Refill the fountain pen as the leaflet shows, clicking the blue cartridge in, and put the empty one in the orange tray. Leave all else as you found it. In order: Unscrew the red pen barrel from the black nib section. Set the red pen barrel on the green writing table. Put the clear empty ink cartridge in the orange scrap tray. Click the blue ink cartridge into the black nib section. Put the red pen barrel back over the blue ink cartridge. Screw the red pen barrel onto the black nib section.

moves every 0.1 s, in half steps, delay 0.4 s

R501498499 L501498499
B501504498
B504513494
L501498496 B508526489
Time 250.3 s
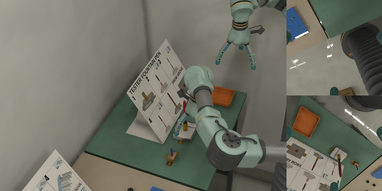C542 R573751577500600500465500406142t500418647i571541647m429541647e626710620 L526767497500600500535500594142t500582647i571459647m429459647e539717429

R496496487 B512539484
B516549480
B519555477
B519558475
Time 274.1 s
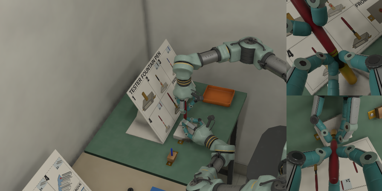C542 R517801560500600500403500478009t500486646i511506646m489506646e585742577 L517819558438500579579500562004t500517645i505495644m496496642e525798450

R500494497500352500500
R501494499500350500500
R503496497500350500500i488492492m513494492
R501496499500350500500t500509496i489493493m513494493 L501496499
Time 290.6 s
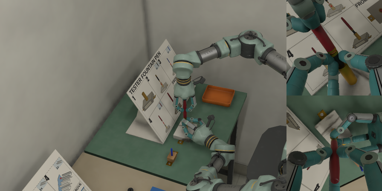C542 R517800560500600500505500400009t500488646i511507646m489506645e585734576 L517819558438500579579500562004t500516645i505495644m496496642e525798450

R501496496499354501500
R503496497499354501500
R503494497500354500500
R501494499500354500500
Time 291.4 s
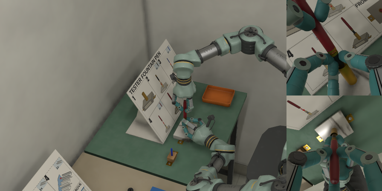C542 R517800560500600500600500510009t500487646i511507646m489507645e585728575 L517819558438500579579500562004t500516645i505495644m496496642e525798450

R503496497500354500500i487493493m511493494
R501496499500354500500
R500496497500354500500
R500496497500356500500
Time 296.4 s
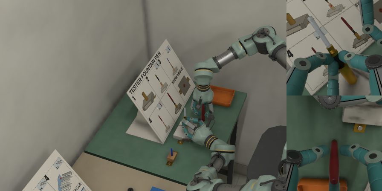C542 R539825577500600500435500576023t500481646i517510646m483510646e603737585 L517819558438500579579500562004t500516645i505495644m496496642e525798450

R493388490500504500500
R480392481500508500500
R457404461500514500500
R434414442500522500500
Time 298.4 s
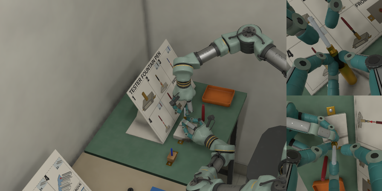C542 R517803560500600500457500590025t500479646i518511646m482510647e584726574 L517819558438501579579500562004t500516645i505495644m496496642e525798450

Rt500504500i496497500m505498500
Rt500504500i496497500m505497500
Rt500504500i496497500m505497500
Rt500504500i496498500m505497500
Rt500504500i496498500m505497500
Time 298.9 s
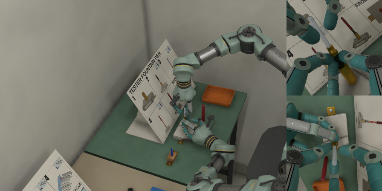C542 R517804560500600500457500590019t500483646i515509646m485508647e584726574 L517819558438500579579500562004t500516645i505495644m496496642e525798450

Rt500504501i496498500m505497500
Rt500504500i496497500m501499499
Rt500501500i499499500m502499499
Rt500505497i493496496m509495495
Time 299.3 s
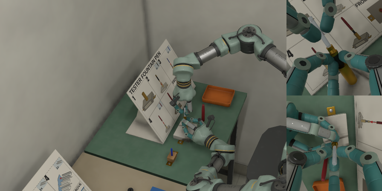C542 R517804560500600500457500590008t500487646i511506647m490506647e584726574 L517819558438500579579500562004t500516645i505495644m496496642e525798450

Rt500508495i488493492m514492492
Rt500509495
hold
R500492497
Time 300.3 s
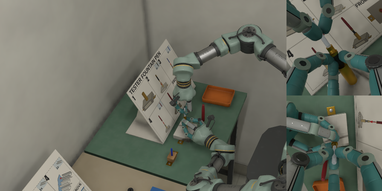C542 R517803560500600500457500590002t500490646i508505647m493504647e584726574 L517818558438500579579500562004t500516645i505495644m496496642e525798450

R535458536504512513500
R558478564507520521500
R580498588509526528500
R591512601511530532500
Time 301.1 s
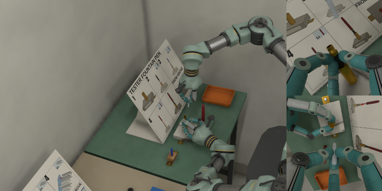C542 R524794569491600504466493594002t500491646i508505646m493504647e597721580 L517819558438500579579500562004t500516645i505495644m496496642e525798450

R595524606513532535500
R591530601511528532500
R584540592510524527500
R572554581507518518500
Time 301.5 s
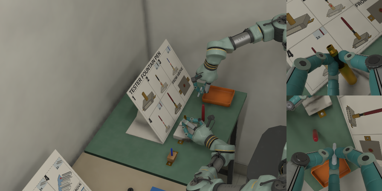C542 R539797587473595513485482597002t500491646i508505646m493504647e623727589 L517819558438501579579500562004t500516645i505495644m496496642e525798450

R562568568506512511500
R549570556
R539564543
R526544528e507510501
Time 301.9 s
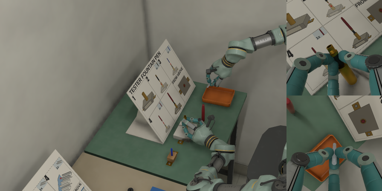C542 R553802604459588524505476597002t500491646i508505646m493504647e646736590 L517819558438500579579500562004t500516645i505495644m496496642e525798450

R514524514e500502500
R507508504
hold
hold
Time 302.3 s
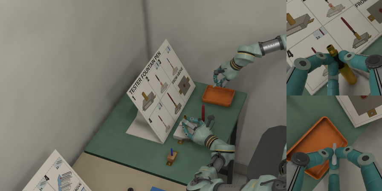C542 R561813615456585528511474596002t500491646i508505646m493504647e654741589 L517819558438500579579500562004t500516645i505495644m496496642e525798450

hold
R499514496
R494530494
R491544495
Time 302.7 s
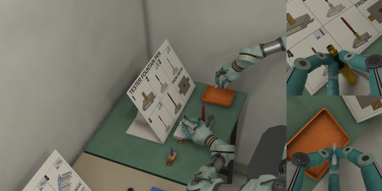C542 R563817617456585529511474596002t500491646i508505646m493504647e654742589 L517819558438500579579500562004t500516645i505495644m496496642e525797450

R491548495
R494542494
R497532494
R499518496
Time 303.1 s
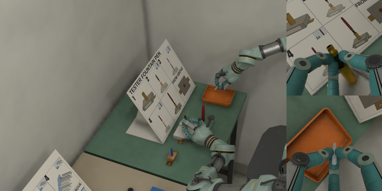C542 R563820616456585529511474596002t500491646i508505646m493504647e653742589 L517819558438500579579500562004t500516645i505495644m496496642e525797450

R501508496
hold
hold
hold
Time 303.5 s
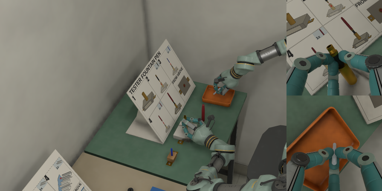C542 R562827616457585529511474596002t500491646i508505646m493504647e650744590 L517819558438501579579500562004t500516645i505495644m496496642e525797450

Rt500504498i494497497m506497497
Rt500499500i499500500m501500500
Rt500498500i501501500m499501500
Rt500497500i502501500m498501500
Rt500497499i503502499m497502499
Rt500493500i507504499m491505499
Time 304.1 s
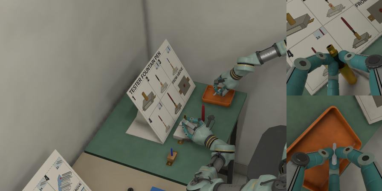C542 R562828616456585529511474596003t500490646i509505647m493504647e650745590 L517819558438500579579500562004t500516645i505495644m496496642e525797450

Rt500491500i508505500m490506500
hold
hold
hold
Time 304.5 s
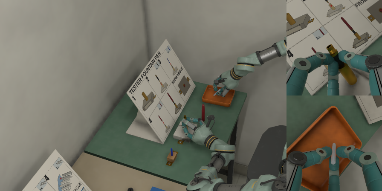C542 R562828616456585529511474596009t500486646i511506646m490505647e650745590 L517819558438500579579500562004t500516645i505495644m496496642e525797450

R506486494499498501500
R514468486
R512446479499494496500
R497432469497488486500
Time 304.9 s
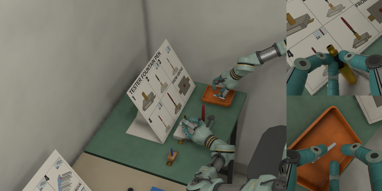C542 R562828616456585529511474596027t500478646i518511647m481511647e650745590 L517819558438500579579500562004t500516645i505495644m496496642e525797450

R475426462492480476500
R458426457491474469500e431452508
R448426456488470466500
R444426454488468463500
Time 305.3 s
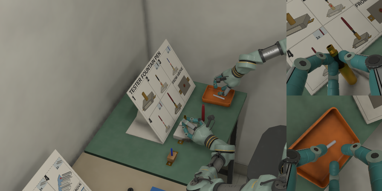C542 R563823614456586527509474596027t500478646i519511647m481511647e652744589 L517819558438500579579500562004t500516645i505495644m496496642e525797450

R442426453487466462500
R442426453487466462500
R442426450487468465500
R440428447488468466500
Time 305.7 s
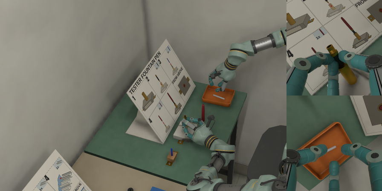C542 R557812608468593517492479597028t500478646i519511647m481511647e645737590 L517819558438500579579500562004t500516645i505495644m496496642e525797450

R438436438490472471500
R436448425491478475500
R435464409494484483500
R433476394497490489500
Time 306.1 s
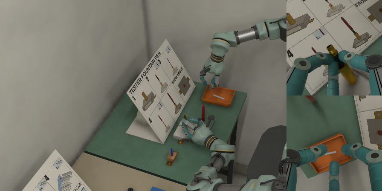C542 R548801601486599506471490595028t500478646i519511647m481511647e628728590 L517819558438500579579500562004t500516645i505495644m496496642e525797450

R430486383
R428494373
R428498370
R427498369
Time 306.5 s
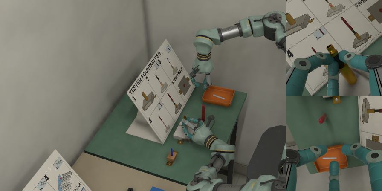C542 R538794589498600500459499591028t500478646i519511647m481511647e610721585 L516819558438500579579500562004t500516645i505495644m496496642e525797450

R428498370
R427496369
R428496370
R428498370
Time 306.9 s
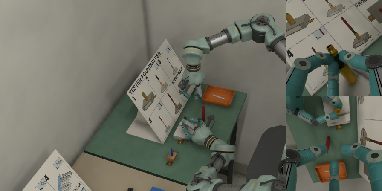C542 R526793569500600500457500590028t500478646i519511647m481511647e596719579 L517819558438500579579500562004t500516645i505495644m496496642e525797450

R430504374
R434514381
R444536396
R459566419
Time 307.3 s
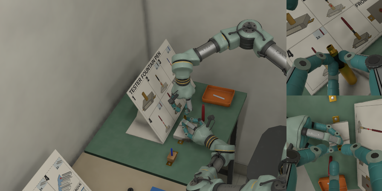C542 R514793549500600500457500590028t500478646i519511647m481511647e582719570 L517819558438500579579500562004t500516645i505495644m496496642e525797450

R471592441
R479612461
R488614475
R494606486
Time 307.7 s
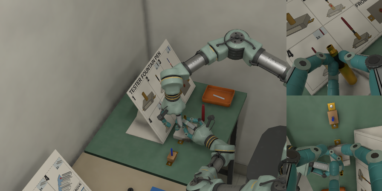C542 R503796531500600500457500590028t500478646i519511647m481511647e568721559 L516819558438500579579500562004t500516645i505495644m496496642e525797450

R500590492
R501574496
R503552497
R504530499
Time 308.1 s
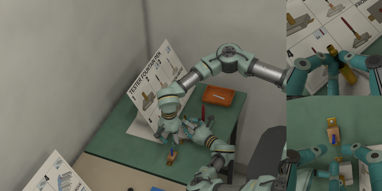C542 R500814524501600500457500591028t500478646i519511647m481511647e561732553 L516819558438500579579500562004t500516645i505495644m496496642e525797450

hold
hold
R501498499
hold
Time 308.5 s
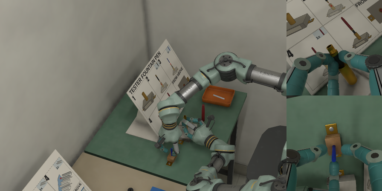C542 R499826524500600500457500590028t500478646i519511647m481511647e560741551 L516819558438500579579500562004t500516645i505495644m496496642e525798450

Rt500503501i496498500m504497500
Rt500504501i496497500m505497500
Rt500505500i496497500m505497500
Rt500506500i495497500m506497500
Rt500506500i495498500m505497500
Rt500505500i495498500m506497500
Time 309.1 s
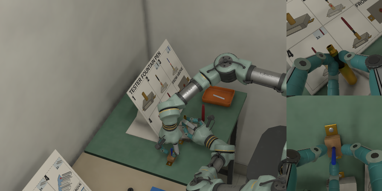C542 R500827524500600500457500590026t500479646i518511647m481511647e560742551 L516819558438500579579500562004t500516645i505495644m496496642e525797450

Rt500506500i495497500m506497500
Rt500506500i495497500m506497500
Rt500506500i495497500m506497499
Rt500504498i495497497m506496496
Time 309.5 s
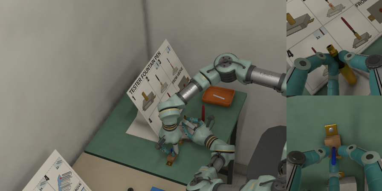C542 R500827524500600500457500590012t500486647i513507647m488507647e560742551 L516819558438500579579500562004t500516645i505495644m496496642e525797450

Rt500509494i488493492m513492491
Rt500513491i482489487m518489486
R501496499t500514491i482489487m518489486
R503482497m518490487
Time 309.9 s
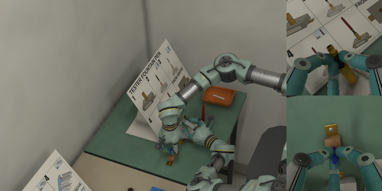C542 R500827524500600500457500590004t500491648i509506648m492505649e560742551 L517819558438500579579500562004t500516645i505495644m496496642e525797450

R503466497i483490488m517491488
R501452499
R501442499
R501424499
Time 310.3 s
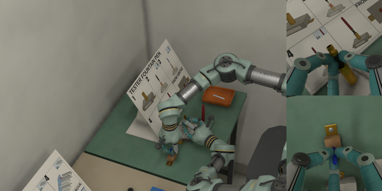C542 R500827524500600500457500590001t500491646i508505647m494503647e560742551 L516819558438500579579500562004t500516645i505495644m496496642e525797450

R501404499
R503388503
R509382508
R516392524
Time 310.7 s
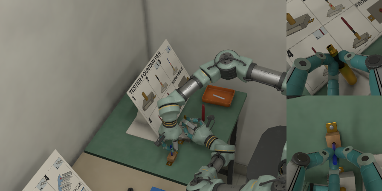C542 R500821524500600500457500590001t500491646i508505647m494504647e560738552 L516819558438500579579500562004t500516645i505495644m496496642e525797450

R525410543
R535436570
R544458590
R553476606
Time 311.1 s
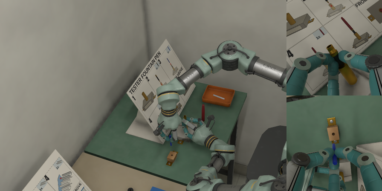C542 R500805525500600500457500590001t500491646i508505647m494504647e562727553 L516819558438500579579500562004t500516645i505495644m496496642e525797450

R556486615
R557492613
R553496606
R541508581
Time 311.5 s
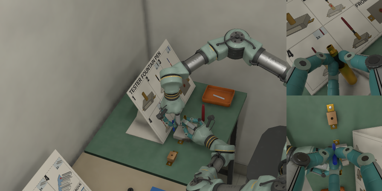C542 R504793534500600500457500590001t500491646i508505647m494504647e569720559 L516819558438500579579500562004t500516645i505495644m496496642e525797450

R528522555
R516532527
R507536510
R504526501
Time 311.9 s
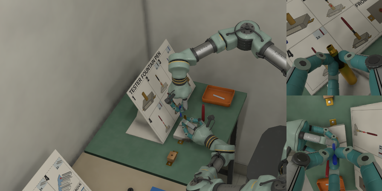C542 R513792553500600500457500590001t500491646i508505647m494504647e581718569 L517819558438500579579500562004t500516645i505495644m496496642e525797450

hold
R501504499
hold
hold
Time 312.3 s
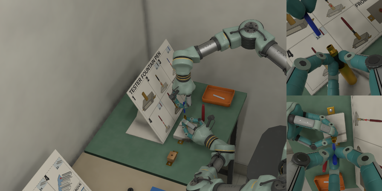C542 R516796560500600500457500590001t500491646i508505647m494504647e584721573 L517819558438500579579500562004t500516645i505495644m496496642e525797450

hold
R503500497501500501500
R504504496503500506500t500513493i482490488m517491489
R506508497503500508500
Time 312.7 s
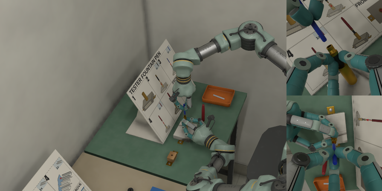C542 R517798560500600500457500590001t500491646i508505647m494504647e584722573 L517819558438500579579500562004t500516645i505495644m496496642e525797450

R504508496
R503506497
R501504496
R501506496
R501508496
